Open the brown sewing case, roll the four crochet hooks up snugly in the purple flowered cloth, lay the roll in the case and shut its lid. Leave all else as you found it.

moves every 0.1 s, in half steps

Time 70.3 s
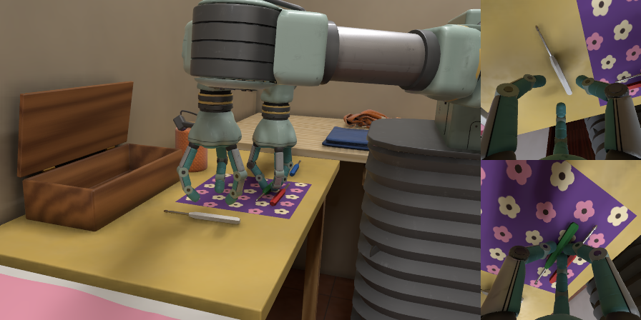C515 R519576487500600500595500467010t500483646i509508644m492507643e548506550 L489566442501600500520500598055t500536647i531482647m469482647e500501373

hold
hold
hold
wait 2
R502498502 L504498502
R504498504
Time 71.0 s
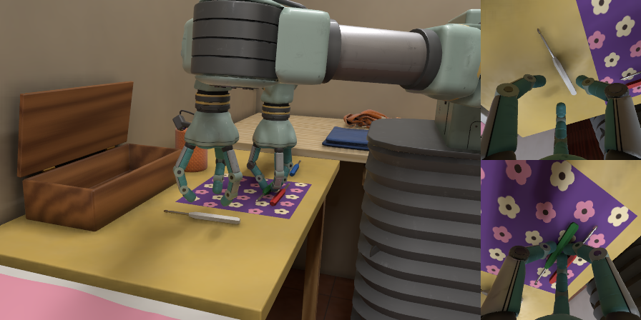C515 R519576487500600500595500468010t500483646i509508644m492507643e548506550 L488566442500600500524500597055t500536647i531482647m469482647e500501372

hold
L504496502
hold
hold
hold
R500496500t500510496 L506522502500502500500t500495500i496502500m504502500
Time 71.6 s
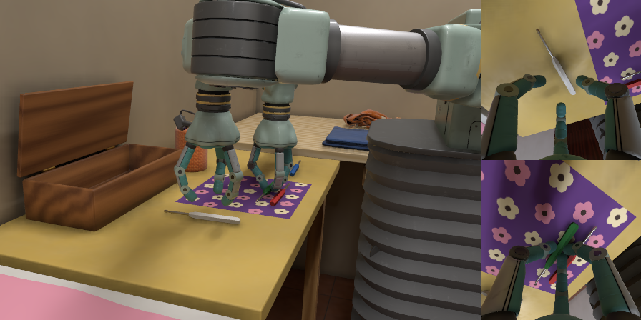C515 R519576487500600500595500468010t500483646i509508644m492507643e549506550 L488566442500600500524500597055t500536647i531482647m469482647e500501373

R500494502t500503498i500498499m499498500 L508544502500504500500t500487500i489506500m510506500
R498490502t500490500i512505502m487505503 L510560502t500487500m510506500
R498484502t500482501i521510503m478510504 L508556504500504500500t500487500i489506500m511506500
R502466506t500481501i522511503m478511503 L506538502500504500500t500488500i489506500m511506500
R511450514t500488500i514507501m486508501 Lt500494500i491506500m510506500
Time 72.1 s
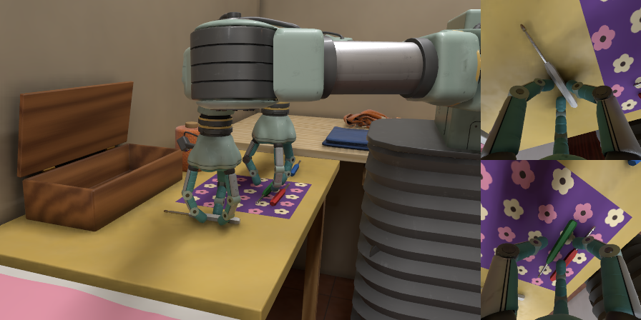C515 R518573488500600500595500468050t500466647i528517647m472516647e549504550 L490577442500600500527500596022t500517647i516490647m483490647e500507373

R524444543500498500500t500496500m494503500 L504504500t500494500i495503500m505503500
R537450576500496500500 Lt500497499i498502499m502501499
R547470608 Lt500493497i493504496m506504496
R554486626500496498500 Lt500489494i488507493m511507493
R558496634500494498500 Lt500487493i485509491m514509491
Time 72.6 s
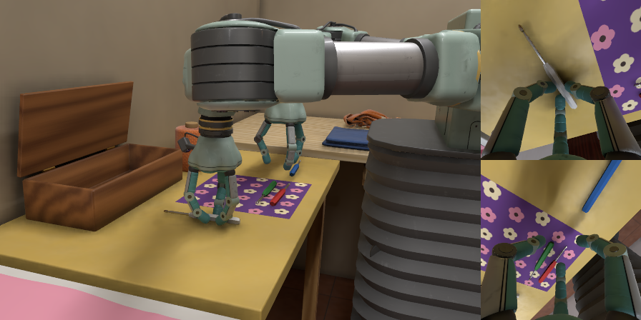C515 R527566507500600500595500470056t500464647i531518646m469518647e561498564 L490577442500600500527500596015t500515647i512491646m487491646e500507373

R556498632 L504494500m513509493
R551500620500494500500 L504472502500496500500
R545500602 L509446512500488500500i492508495
R533500573502496500500 L520432537500466500500
R522500545 L533434567500440500500
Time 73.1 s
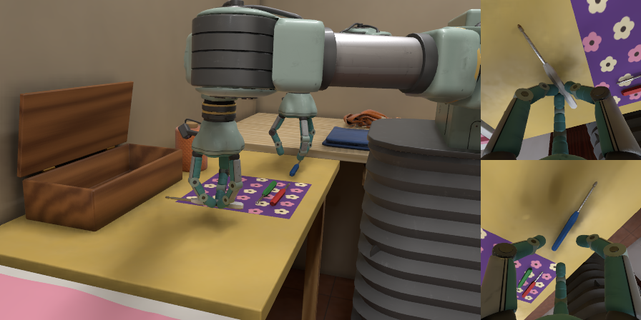C515 R535566528500600499596500473056t500464647i531518646m469518647e583498579 L491571445500600500520500598010t500515646i508492644m491492644e499504375

R511498522 L544456590500418500500
R504498508e504498502 L549476604500406500500e489522603
Re500500500 L551492608500400500500
L553496610500396500500
L555496610500396500500
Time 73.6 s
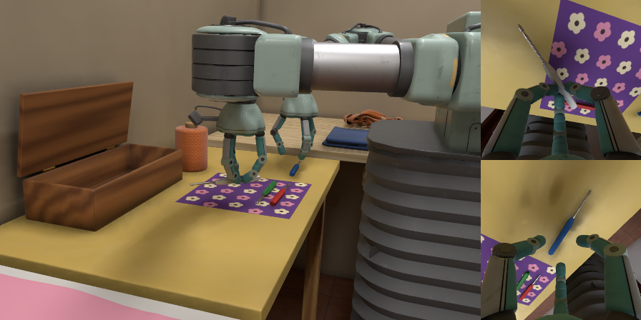C515 R537566531500600500596500474056t500464647i531518646m469518647e586498580 L501565468500600500449500586010t500515646i508492644m491492644e497507396

L555498610500398500500
L553508604500402500500
L546520594502412502500
L535532568502432502500
L524540545502454500500
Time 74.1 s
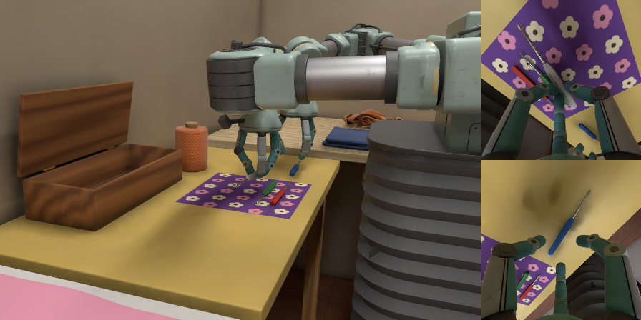C515 R537566531500600500596500474056t500464647i531518646m469518647e586498580 L511569488500600500408500540010t500515646i508492644m491492644e501514418

L513544521500476500500
L506544510500488500500
L504530502
hold
L502502498
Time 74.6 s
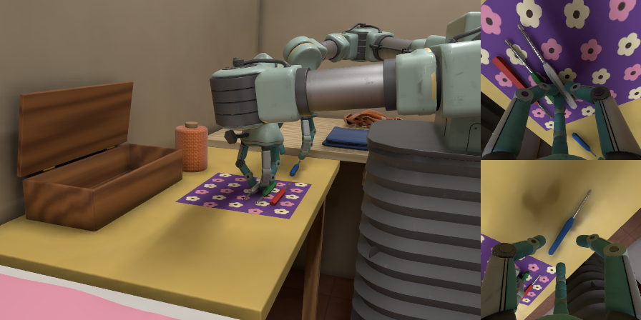C515 R537566531500600500596500474056t500464647i531518646m469518647e586498580 L512576490500600500405500532010t500515646i508492644m491492644e502520421

hold
hold
hold
hold
R500498496 L500496494
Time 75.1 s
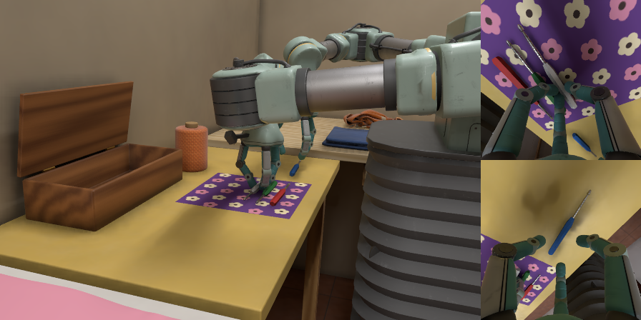C515 R537566531500600500596500474056t500464647i531518646m469518647e586498580 L512576490500600500405500532010t500515646i508492644m491492644e502520421

hold
hold
hold
hold
R504520496t500509500i493496500m508496500 L500496498t500490496i495507496m506506496
R506544496500502500500t500512500i490494500m511494500 L500494498t500499498i503502499m497502499
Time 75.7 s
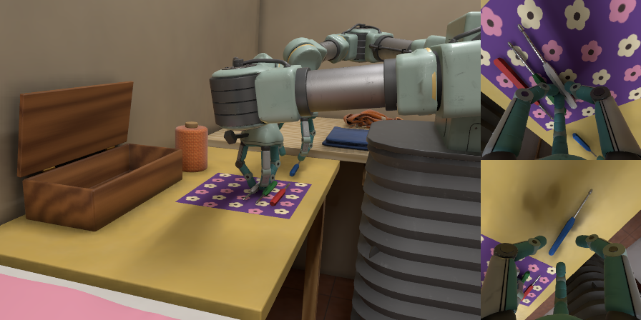C515 R537568531500600500596500473049t500468647i529517647m472516647e585498580 L512576490500600500405500532010t500515647i508492644m491492644e502520420

R506558496t500513500i490494500m511494500 L498492500t500509500i513496502m488496502
R506556496t500513500i490494500m511494500 L498484498t500512499i516494502m485494502
R504536498t500512500i490494500m511494500 L500464492t500512500i516494503m485494503
Rt500506500i490494500m505497500 L503444476t500506500i508496501m492496501
Rt500503500i495497500m505497500 L503438438m497499500e484470447
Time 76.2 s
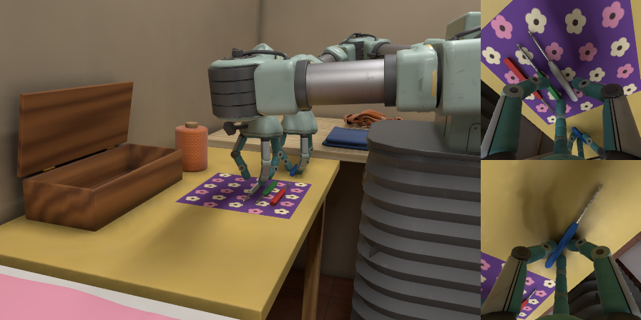C515 R537577530500600500596500473019t500483647i516509648m484510648e585504580 L512570488500600500405500532041t500529646i525486647m475486647e501517420

Rt500502499m502498499 L501446398e478476407
Rt500506497i494496496m507495496 L498462362e478490373
Rt500511495i489493493m512492493 L497476344
R502500498t500513494i486492491m515491491 L499484336
R502496498i488492493 L501488338
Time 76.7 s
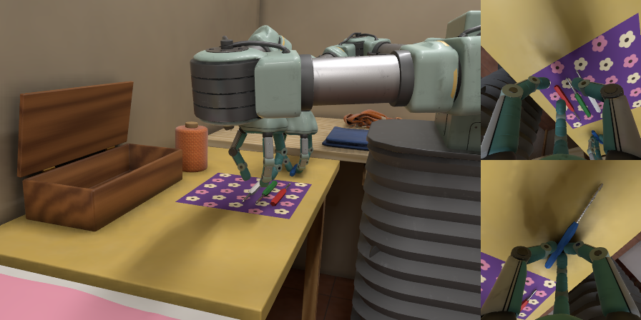C515 R537577530500600500596500473010t500484647i509508644m491508644e585504580 L511563459500600500405500532041t500528646i525486646m475486646e498514394

R502474496m510492494 L499490350i499500500
R495450488500502500500 L500490368
R476432465 L500492406
R455434438 L501494440
R434452409500502500500 L501496472
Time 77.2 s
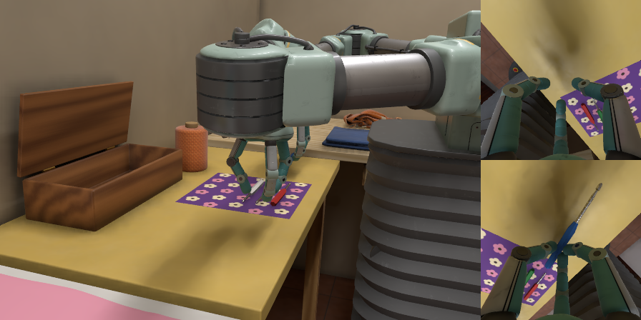C515 R533567524500600500596500472009t500484647i508508644m493508644e580499578 L511562437500600500405500532040t500528646i524486646m476486646e501512368

R419474390500504500500
R410490378
R408496374500504500500
R410498374
R412498376500504500500
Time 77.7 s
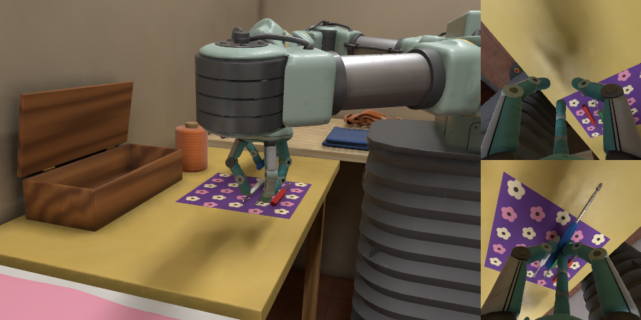C515 R513565499501600500595499469009t500484647i508508644m493508644e555498558 L510562436500600500405500532040t500528646i524486646m476486646e502512367

R423508391
R438520411
R457534440498502502500
R474542463
R489544482
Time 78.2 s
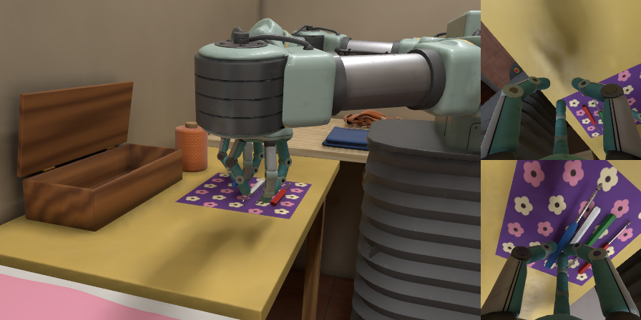C515 R502571483501600500595499468009t500484647i508508644m493508644e543502540 L510562436500600500405500532040t500528646i524486646m476486646e502512367

R498540494
R500528498500500502500
hold
hold
hold
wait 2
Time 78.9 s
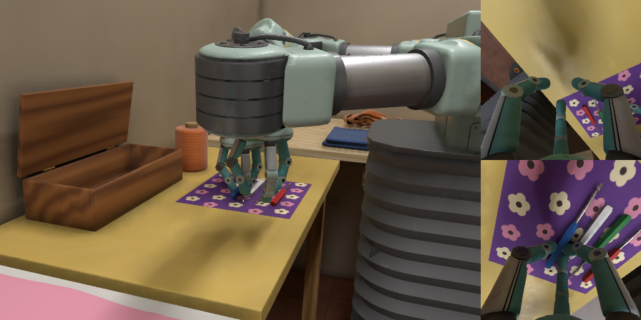C515 R501576482500600500595500468009t500484647i508508644m493508644e542506539 L510562436500600500405500532040t500528646i524486646m476486646e502512367

hold
R504496504 L504498504
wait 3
R502498502
hold
hold
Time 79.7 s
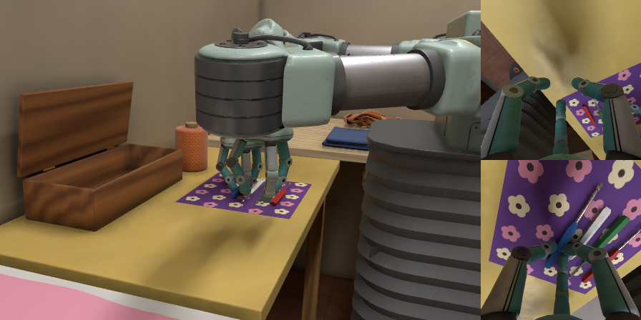C515 R502576483500600500595500468009t500484647i508508644m493508644e542506540 L511562436500600500405500532040t500528646i524486646m476486646e501512368

R502496502t500510495i495495496m505494496 L511500514498482498500
R500494502t500501498i503499500m496499500 L521504527496462496500
R500490502t500491499i512504502m487504502 L536508544494438494500
R498484502t500488500i515506503m484506503 L544510554492422494500
R504466504500504500500t500488501i516507503m483507503 L551512562492412494500
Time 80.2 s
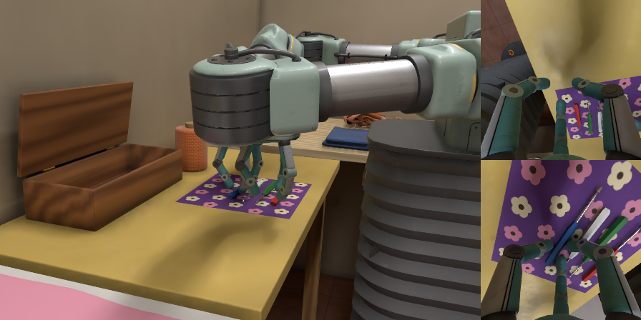C515 R501575483500600500595500468030t500475646i519511646m481511646e542505540 L516564443504600497400504496040t500528646i524486646m475486646e500516376

R516450505500512500500t500494500i508504501m491504501 L553512564492408494500
R545446516500532496500t500498500m497501500 L553514562492408492500
R575452527502554494500 L549512556492412492500
R600472538502572490500 L538510544494432494500e504534554
R614488541502582490500t500501500 L527506531496452496500
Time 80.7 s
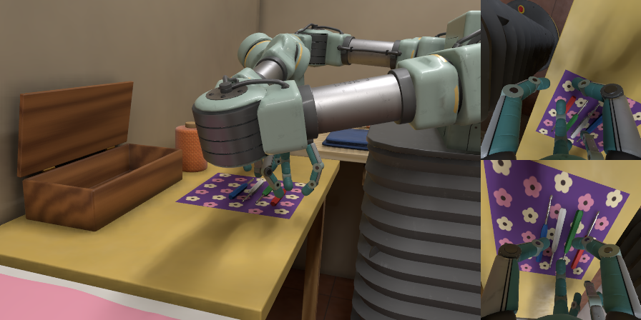C515 R514566488503600500579497439041t500471646i524514646m476514647e546501547 L526567455511599496420506440040t500528646i524486646m475486646e499526393

R618500543501588488500
R620502543503588488500
R612502541503584488500 L502498502
R602502535504576490500
R575502527502556492500
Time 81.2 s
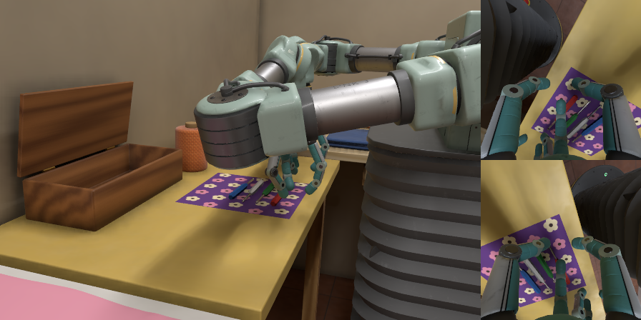C515 R537567496510599497530494405040t500472646i524514646m476514647e558508561 L527567457512599496425506434040t500528646i524486646m475486646e500527395

R549500516500536494500
R524500507500518496500
hold
R504498500
L502496498
hold
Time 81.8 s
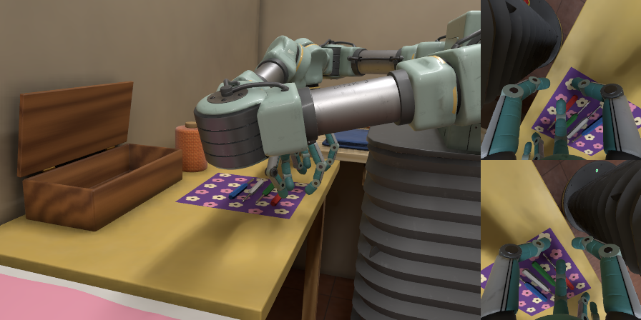C515 R541567498512599496519494402040t500472646i525514646m476514647e562510565 L527567457512599496425507434040t500528646i524486646m475486646e500527395

hold
hold
hold
R500498496 L502498496
hold
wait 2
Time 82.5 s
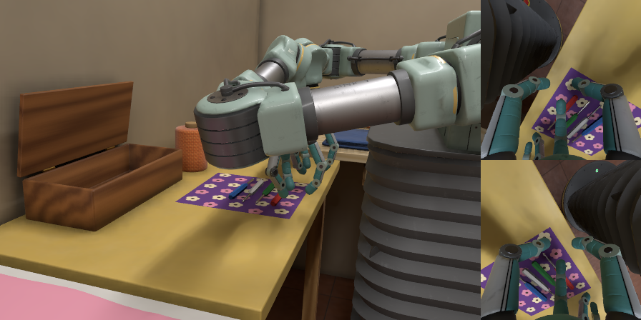C515 R541567498512599496519494402040t500472646i525514646m476514647e561510565 L527567456512599496425506434040t500528646i524486646m475486646e500527395

R502498498
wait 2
R502518498 L502518500500498500500
R504538498 L502540500
R504552500 L504554498
R504552500 L504552498
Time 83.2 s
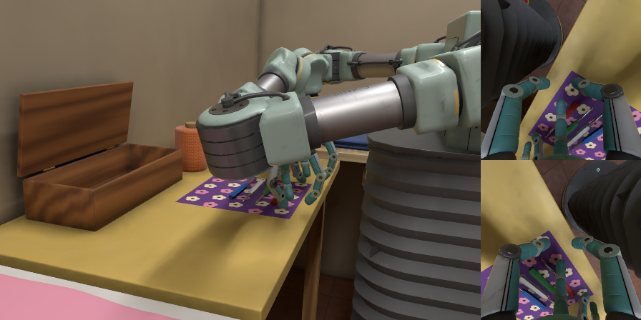C515 R541574498512599496519494402040t500472646i525514646m476514647e562514565 L527574456512599496425507434040t500528646i524486646m475486646e500531394

R502534500 L504534498
hold
hold
Li499501500m501500500
Lt500496499i495503498m505503498
Lt500493498i491506497m509505497
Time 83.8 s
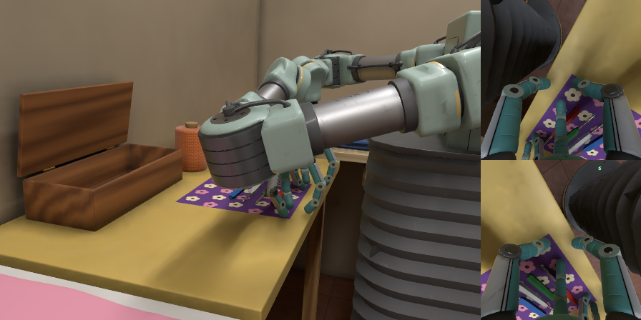C515 R541577498512599496519494402040t500472646i525514646m476514646e562517565 L527577456512599496425506434038t500528646i523486646m476486646e501534393

R500500498t500504500i496498500m504498500 L502500500t500490497i488507495m512507495
R498502496 L500500504t500491497i489507496m511506496
R496502494t500504500 L500500508t500493498i492505497m508505497
R498502494t500504500i496498500m504498500 Lt500502503i504498504m496498504
Rt500504500i496498500m503498500 Lt500503504i504498505m496497505
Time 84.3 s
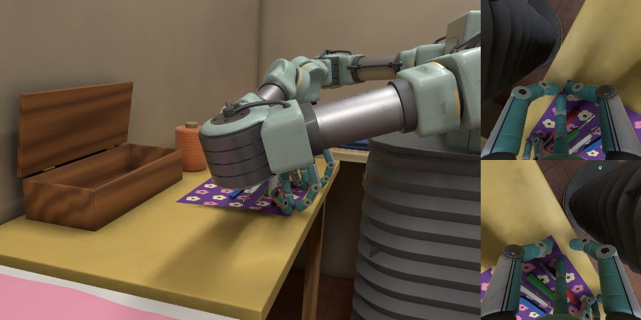C515 R541577497512599496519494402031t500477646i521512646m480512646e561517564 L527577457512599496425506434012t500517643i510494642m489494642e501534394

Ri496498500m503498500 Lt500502504m496498505
Rt500504500i496498500m503498500 Lt500499502i499500502m501500502
Ri496498500m503498500 Lt500497501i497502501m503502501
R502498500t500504500i496498500m503498500 L502498500t500496500i496502500m504502500
Rt500504500i496497500m503498500 Lt500495500i495503500m504503500
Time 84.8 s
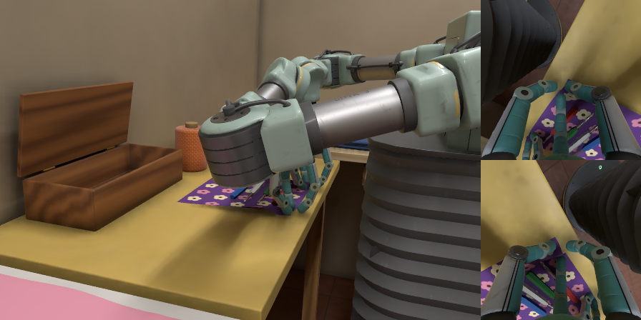C515 R541577497512599496519494402020t500483646i515509646m484510646e561517564 L527577457512599496425506434014t500515646i513493647m487492647e501534394

Ri496497500m503498500 Lt500496500i495503500m504503500
Rt500504500i496497500m503498500 L502498498t500496500i495503500m504503500
Ri496498500m503498500 Lt500496500i495503500m504503500
Rt500504500i496498500m504498500 Lt500496500i495503499m505503500
Rt500504500i496498500m504498500 Lt500496500i495503499
